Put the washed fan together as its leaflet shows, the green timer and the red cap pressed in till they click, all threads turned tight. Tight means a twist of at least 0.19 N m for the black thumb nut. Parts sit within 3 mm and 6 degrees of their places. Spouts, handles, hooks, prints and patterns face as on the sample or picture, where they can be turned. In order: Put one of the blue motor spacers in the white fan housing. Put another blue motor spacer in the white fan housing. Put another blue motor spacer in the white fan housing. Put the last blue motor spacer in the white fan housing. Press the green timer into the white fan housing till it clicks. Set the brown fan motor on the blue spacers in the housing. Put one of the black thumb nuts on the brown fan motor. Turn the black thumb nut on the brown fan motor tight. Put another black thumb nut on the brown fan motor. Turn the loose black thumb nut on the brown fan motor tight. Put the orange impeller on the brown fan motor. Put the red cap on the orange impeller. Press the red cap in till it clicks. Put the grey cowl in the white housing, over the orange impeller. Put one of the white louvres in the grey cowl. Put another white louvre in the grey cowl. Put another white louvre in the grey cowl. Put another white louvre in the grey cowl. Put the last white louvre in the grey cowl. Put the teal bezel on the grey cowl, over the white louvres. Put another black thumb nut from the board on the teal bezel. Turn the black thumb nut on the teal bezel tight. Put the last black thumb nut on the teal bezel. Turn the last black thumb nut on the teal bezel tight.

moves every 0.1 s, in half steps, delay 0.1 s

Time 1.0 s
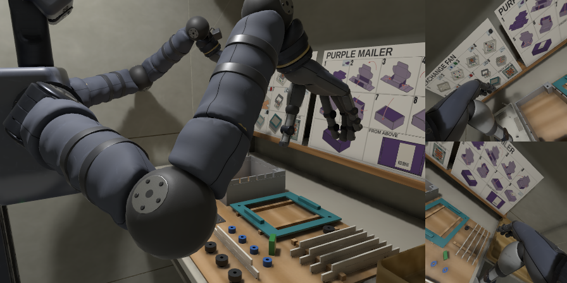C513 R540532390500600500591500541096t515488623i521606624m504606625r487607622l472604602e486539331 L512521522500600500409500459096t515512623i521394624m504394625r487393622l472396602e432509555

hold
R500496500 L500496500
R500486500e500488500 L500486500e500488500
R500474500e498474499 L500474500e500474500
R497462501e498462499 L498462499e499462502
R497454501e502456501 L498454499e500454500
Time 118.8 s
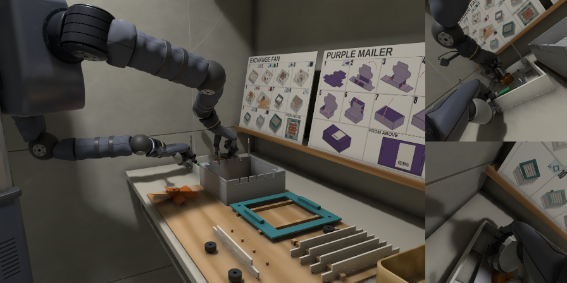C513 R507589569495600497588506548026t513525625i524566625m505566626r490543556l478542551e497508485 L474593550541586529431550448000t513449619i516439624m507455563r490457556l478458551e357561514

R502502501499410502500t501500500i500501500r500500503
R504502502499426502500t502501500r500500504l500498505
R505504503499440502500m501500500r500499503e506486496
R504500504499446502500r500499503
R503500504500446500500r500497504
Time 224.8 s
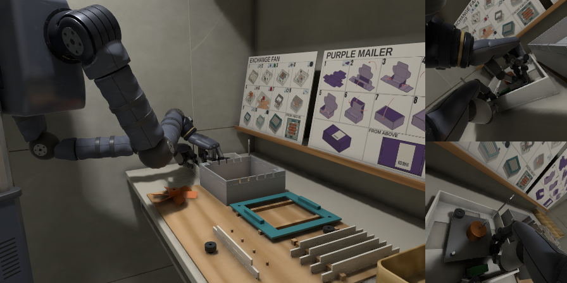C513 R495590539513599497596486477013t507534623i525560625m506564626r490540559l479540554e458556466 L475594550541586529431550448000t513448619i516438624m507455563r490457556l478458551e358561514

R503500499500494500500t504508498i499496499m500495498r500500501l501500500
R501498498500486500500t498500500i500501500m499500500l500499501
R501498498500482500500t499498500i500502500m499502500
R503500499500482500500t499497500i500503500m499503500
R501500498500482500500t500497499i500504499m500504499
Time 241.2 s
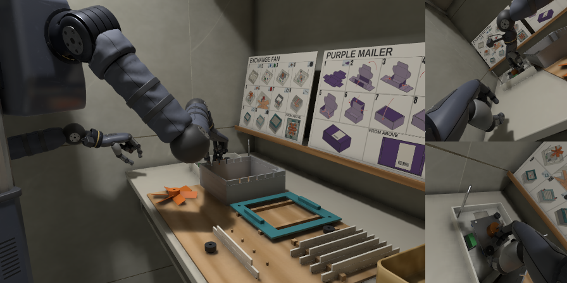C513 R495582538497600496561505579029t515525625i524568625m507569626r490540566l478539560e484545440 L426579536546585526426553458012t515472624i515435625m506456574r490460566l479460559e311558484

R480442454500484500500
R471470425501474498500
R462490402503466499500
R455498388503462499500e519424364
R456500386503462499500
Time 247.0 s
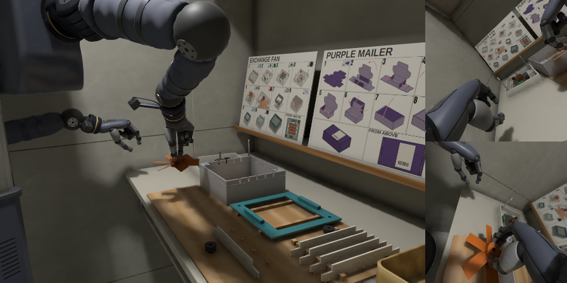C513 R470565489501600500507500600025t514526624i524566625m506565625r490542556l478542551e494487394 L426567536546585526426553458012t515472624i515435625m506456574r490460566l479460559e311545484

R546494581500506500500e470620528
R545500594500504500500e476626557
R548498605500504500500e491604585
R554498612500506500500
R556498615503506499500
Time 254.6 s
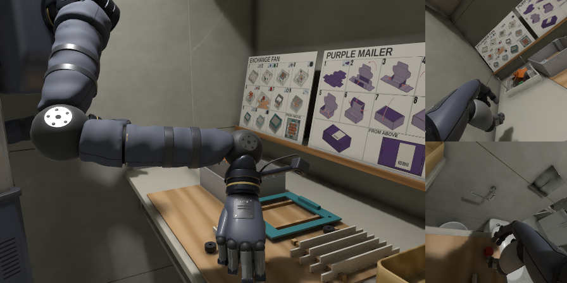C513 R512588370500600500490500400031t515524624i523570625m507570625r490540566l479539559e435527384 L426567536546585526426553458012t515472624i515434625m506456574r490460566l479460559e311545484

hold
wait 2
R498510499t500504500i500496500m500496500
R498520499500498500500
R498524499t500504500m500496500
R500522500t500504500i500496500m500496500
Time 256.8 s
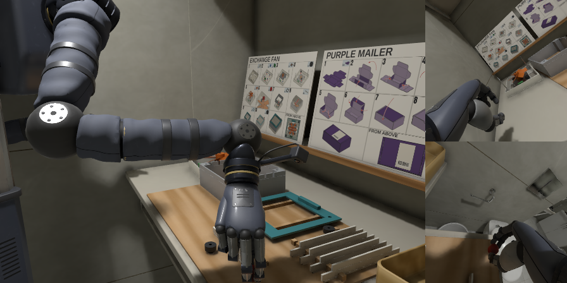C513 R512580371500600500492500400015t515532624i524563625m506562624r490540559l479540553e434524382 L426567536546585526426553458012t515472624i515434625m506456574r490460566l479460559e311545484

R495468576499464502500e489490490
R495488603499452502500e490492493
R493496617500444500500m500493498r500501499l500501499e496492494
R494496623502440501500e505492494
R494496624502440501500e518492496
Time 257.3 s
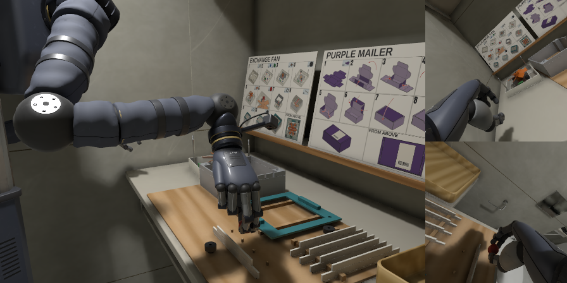C513 R511572393500600499529499404015t515532624i524563625m506562625r490541557l478541551e432521379 L426567536546585526426553458012t515472624i515434625m506456574r490460566l479460559e311545484

R494496624502440501500m500493497r499501499e529494496
R494496624502440501500e540496500
R494496627503440499500e551498505
R494496627501440498500e559500512 L500500500
R495496625500440500500e567502518
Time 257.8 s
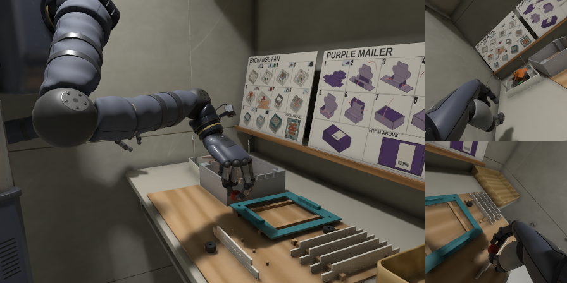C513 R509571428500600499576500436015t515532624i524563625m506562625r490542556l478542551e441520379 L426567536546585526426553458012t515472624i515434625m506456574r490460566l479460559e311545484

R495496625502440501500e571504524
R495496625502440501500e573506532
R495494625502440501500e573508541
R495494625502440501500e574508548
R495496625502440501500e571508556
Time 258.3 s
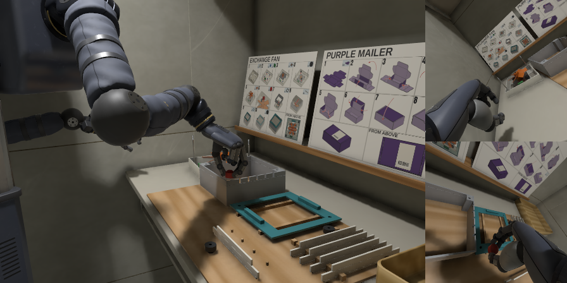C513 R507569463500600499599500488015t515532624i524563625m506562625r489542556l478542551e461522387 L426567536546585526426553458012t515472624i515434625m506456574r490460566l479460559e311545484

R494496627502440501500e565510562
R494494627502440501500
R495494625502440501500
R497494626503440499500
R496496628503440499500
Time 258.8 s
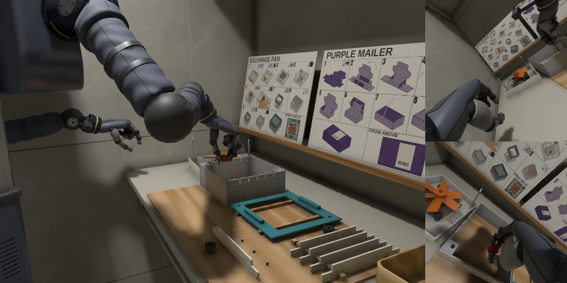C513 R505568497500600499590500544015t515532624i524563625m506562625r489542556l478542551e479525405 L426567536546585526426553458012t515472624i515434625m506456574r490460566l479460559e311545484

R496496628502440501500
R496494628502440501500
R496494628502440501500
R496494623504442502500
R497494608504450502500
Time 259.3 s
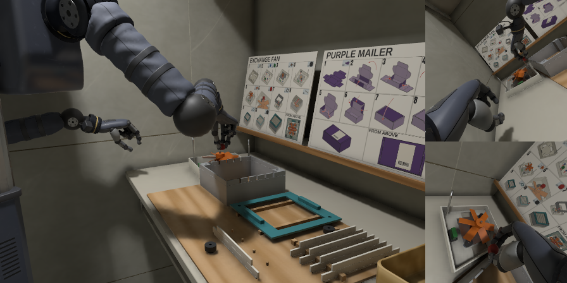C513 R503567532501600499551501586015t515532624i524563625m506562625r489542556l478542551e488527431 L426567536546585526426553458012t515472624i515434625m506456574r490460566l479460559e311545484

R496496588502458501500
R497508559502472501500
R500520531502486501500
R500528513
R503528504
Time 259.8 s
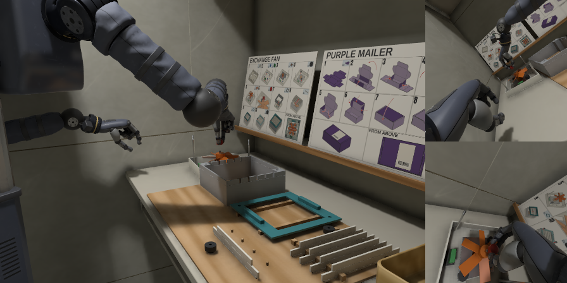C513 R502569552500600499520501598015t515532624i524563625m506562625r489542556l478542551e490526449 L426567536546585526426553458012t515472624i515434625m506456574r490460566l479460559e311545484

R500518500
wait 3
R500500500
hold
hold
R499502497503498504500
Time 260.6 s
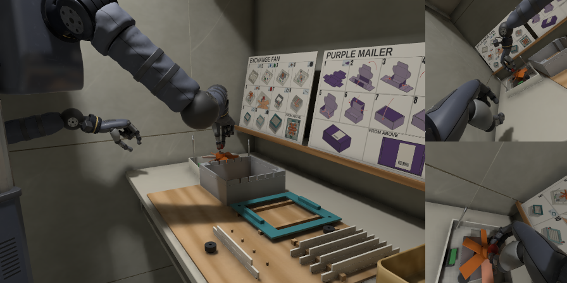C513 R502573552500600500520500598015t515532624i524563625m506562625r489542556l478542551e489527449 L426567536546585526426553458012t515472624i515434625m506456574r490460566l479460559e311545484

R500504496504498509500
R502508496504500509500
R501510498t501511497i499494499m500495498
R500512500t500504499i500498499m500498499
R500510500t500499500i500501500m500501500
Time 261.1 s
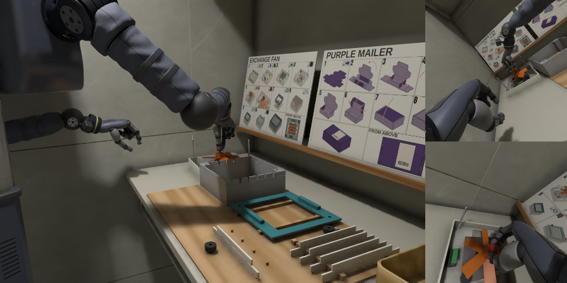C513 R502575552495600503520498598015t515532624i524563625m506562625r489542556l478542551e489527448 L426567536546585526426553458012t515472624i515434625m506456574r490460566l479460559e311545484

Rt500498500i500502500m500502500
R500502500t500497500i500503500m500503500
Rt500496500i500504500m500504500
Rt500495500i500505500m500506500r500500503l501498503
Rt500495500i500503500r500499504l500499503
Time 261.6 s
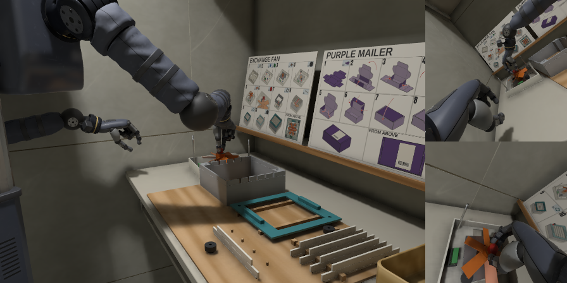C513 R502576552495600503520498598023t515528624i524567625m506566625r489542556l478542551e489528448 L426567536546585526426553458012t515472624i515434625m506456574r490460566l479460559e311545484

Rr500498507l500499504
Ri500501500r500500504l500499502
Rr500500504l501497504
R500498500r500500502l501498503
R498490499r500500502l501499503
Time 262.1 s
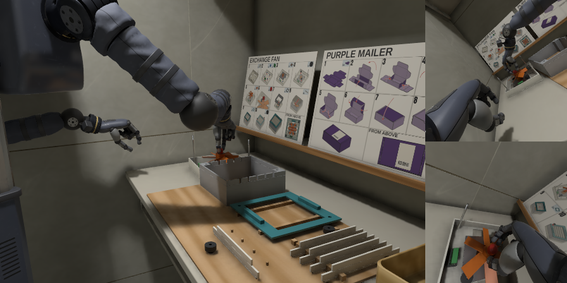C513 R502576552495600503520498598031t515524624i524570625m506570625r490541563l478540556e489528448 L426567536546585526426553458012t515472624i515434625m506456574r490460566l479460559e311545484

R499480502r500500502
R501478512499500497500
R504484520497500496500r500499501l500500501
R504494529496500494500r500499501
R503500530496500494500
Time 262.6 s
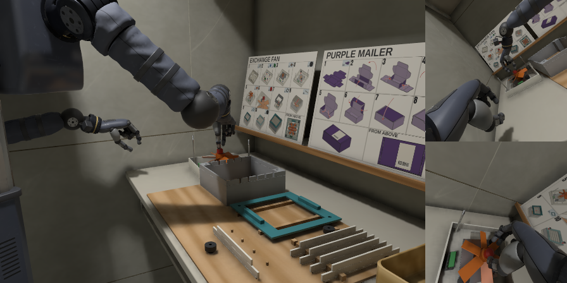C513 R502572554497600502519499598032t515523624i524570625m506570625r490541565l479539559e489527450 L426567536546585526426553458012t515472624i515434625m506456574r490460566l479460559e311545484

R502508519
R500514504
R501516498
R499524497
R501528498t500500501
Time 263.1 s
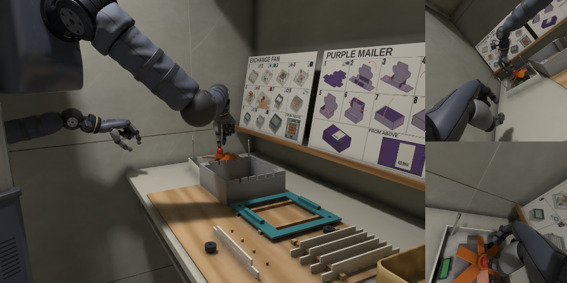C513 R503573558500600501520499598032t515523624i524571625m506570625r490540566l478538559e489527455 L425567536546585526426553458012t515472624i515434625m506456574r490460566l479460559e311545484

R501532498498500499500
Rt499500501
hold
R502532496
Rt500500501
hold
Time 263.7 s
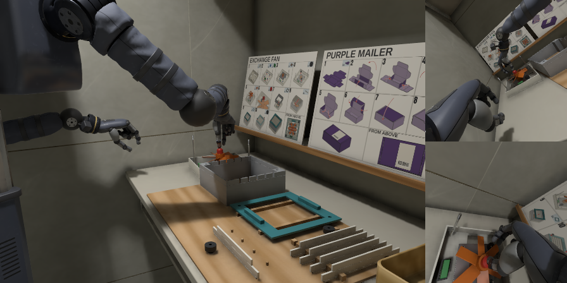C513 R503573559500600500520500598032t515523624i524571625m506570625r490540566l478538559e488527456 L425567536546585526426553458012t515472624i515434625m506456574r490460566l479460559e311545484

R503522495
R503512495
R502504496t500500501
R500496496
R499494497
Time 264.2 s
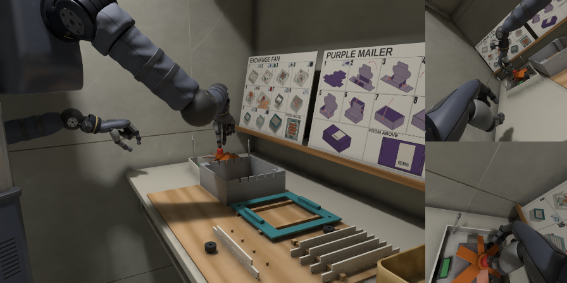C513 R503573558500600499520501598031t515524625i524571625m506570625r490540566l478538559e489526456 L425567536546585526426553458012t515472624i515434625m506456574r490460566l479460559e311545484

hold
hold
Rt500500499
hold
hold
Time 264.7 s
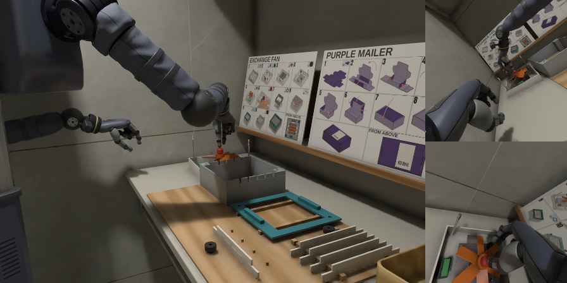C513 R503572558500600500520500598032t515523625i524571625m506570625r490540566l478538559e489526455 L426567536546585526426553458012t515472624i515434625m506456574r490460566l479460559e311545484

hold
hold
R498500490502500501500
R498500481503500504500
R496502471504500506500
R496504469504500506500
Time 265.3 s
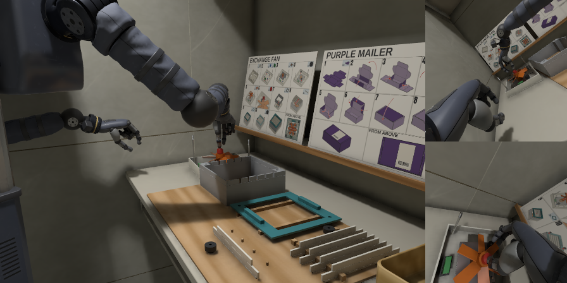C513 R503572556499600501520499598032t515523624i524571625m506570625r490540566l478538559e489527452 L426567536546585526426553458012t515472624i515434625m506456574r490460566l479460559e311545484

R497514479502500505500
R499522493t500504500i500497500m500496500
R500524500i500496500m500495500
R499520502t500504500
R497510501t500504500i500496500m500495500
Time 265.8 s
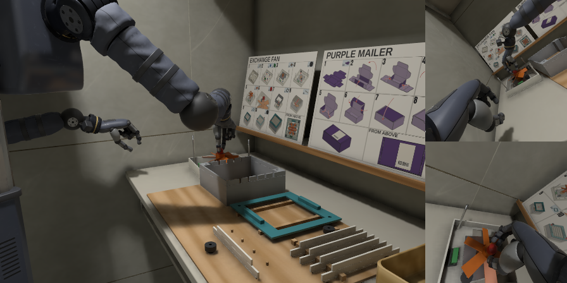C513 R502576551495600503520498598027t515526624i524568625m506567625r490540566l478538559e489528447 L426567536546585526426553458012t515472624i515434625m506456574r490460566l479460559e311545484

R498504499t500504500i500496500m500495500
Rt500504500i500496500m500495500
Rt500504500i500498500m500501500
Rt500499500i499500500m500499499
Rt500500499m500498499r500500499l501501500
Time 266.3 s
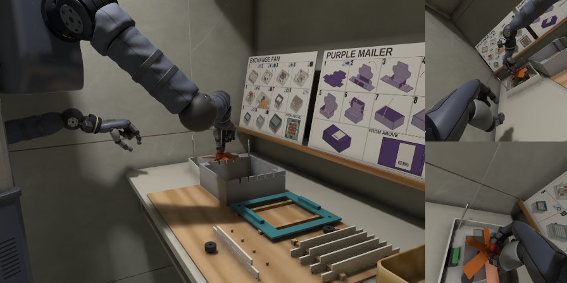C513 R502577552495600503520498598018t515530624i524564625m506563626r490540566l478538559e488528448 L426567536546585526426553458012t515472624i515434625m506456574r490460566l479460559e311545484

R501498498
R501496498i500499500l501501499
R500494500r500500499l500500499
R500494500
Rt500500501
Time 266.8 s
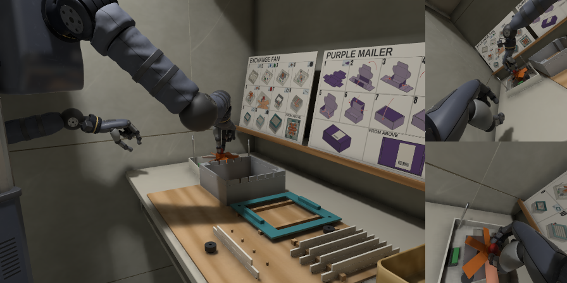C513 R502577552495600503520498598019t515530624i524565626m507564626r490540565l479539558e488528448 L426567536546585526426553458012t515472624i515434625m506456574r490460566l479460559e311545484

hold
hold
hold
hold
R498498499
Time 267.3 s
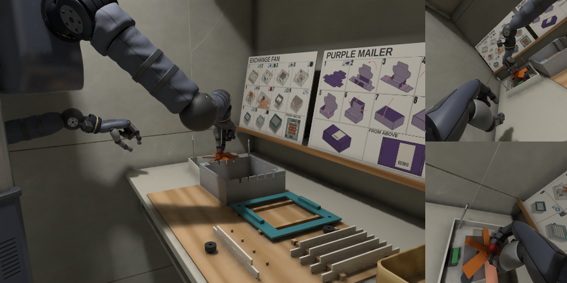C513 R502576552495600503520498598020t515529625i524565626m507563625r490540565l478539558e489528448 L426567536546585526426553458012t515472624i515434625m506456574r490460566l479460559e311545484

R498496499
R500496500
R500496500
hold
hold
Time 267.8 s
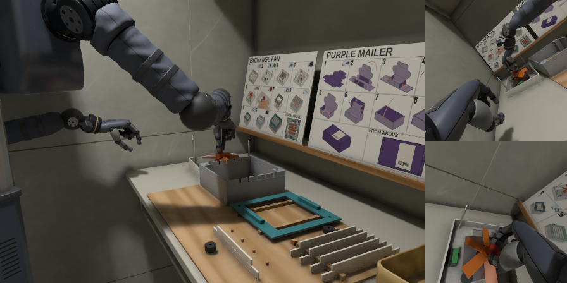C513 R502576552495600503520498598020t515529625i524565626m507563625r490540565l478539558e489528448 L426567536546585526426553458012t515472624i515434625m506456574r490460566l479460559e311545484

R500498500
hold
hold
Rm500499500
hold
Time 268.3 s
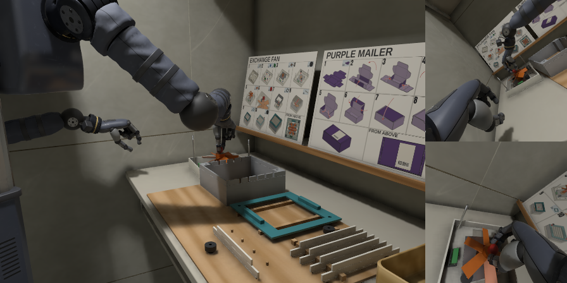C513 R502575552495600503520498598019t515529625i524565626m507563625r490540565l478539558e489528448 L426567536546585526426553458012t515472624i515434625m506456574r490460566l479460559e311545484

hold
R500494500t501506498i500498499m500497499
R500488500t501512497i499495499m499494498r500501498l500501498
R500486500t502517494i499492497m499491496r500500497l501501497
R498488499t501513496i499493498m499493497
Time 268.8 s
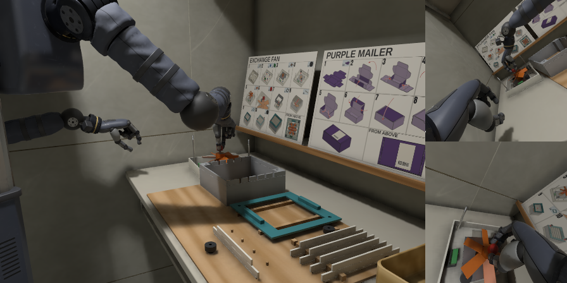C513 R502574552495600503520498598017t515531624i524564625m506562625r490540564l478540557e489527448 L426567536546585526426553458012t515472624i515434625m506456574r490460566l479460559e311545484

R500492500t500510497r500500497l501501498
Rm500494498r500500497l500500498
Rl500500498
Rr500501497l500500498
hold
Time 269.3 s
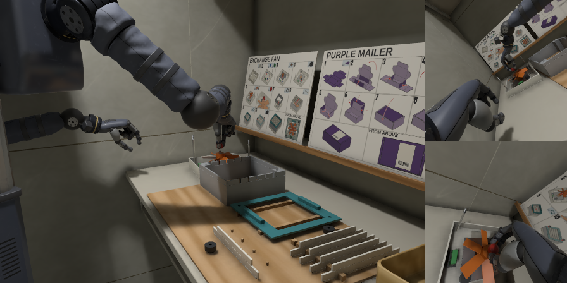C513 R502572552495600503520498598016t515532624i524563625m506562625r490540560l479540554e490527448 L426567536546585526426553458012t515472624i515434625m506456574r490460566l479460559e311545484

Rr500501498l500501498
hold
Rr500501498
hold
R500506500
R500510500499500502500
R499514502
R499514502
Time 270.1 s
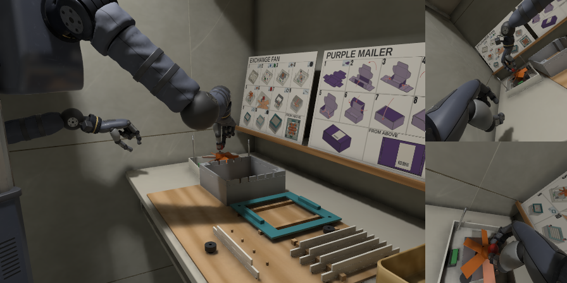C513 R502574552495600502520499598016t515532624i524563625m506562625r490542556l478541551e489527448 L426567536546585526426553458012t515472624i515434625m506456574r490460566l479460559e311545484

R500512500
R500512500
R500510500
R500508500
hold
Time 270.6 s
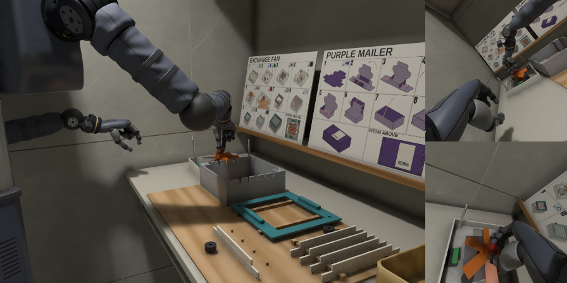C513 R502577552494600502520499598016t515532624i524563625m506562625r490542556l478541551e488528448 L426567536546585526426553458012t515472624i515434625m506456574r490460566l479460559e311545484

hold
Rr500501499
R500504500
Rt500511497m500493497
Rt500513497
Rt500514496i499492498m500492497
Rt501515496
R498502499497500501500t501511497i499494499m500494498
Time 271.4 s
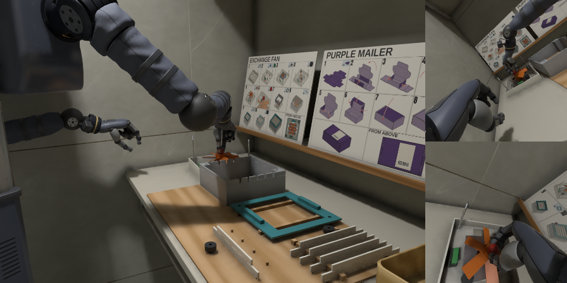C513 R502577552495600503520499598015t514532624i524563625m506561625r490543556l478541551e488528448 L425567536546585526426553458012t515472624i515434625m506456574r490460566l479460559e311545484

Rt500504499i499498499m500498499
R500502500t500499500i500501500m500501500
Rt500498500i500502500m500502500
Rt500497500i500503500m500503500
Rt500496500i500504500m500504500
R500496500t500494500i500506500m500508500r500498504l500499502
